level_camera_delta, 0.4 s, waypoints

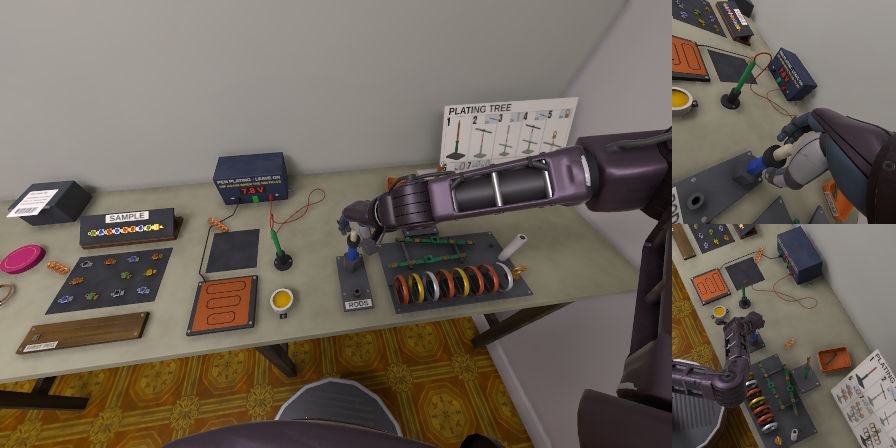R 38 424 308, -2 100 1, -63 -3 78, 37, tips 13 15 104, 20 64 105, 5 64 105, -9 34 55, -18 33 48. Base. Head 7 51. Camera 562, 0 78 63, 100 0 0

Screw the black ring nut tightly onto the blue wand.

R500508500499476498501t500500500i500500500m499500500r500500500l501500501 B500500500
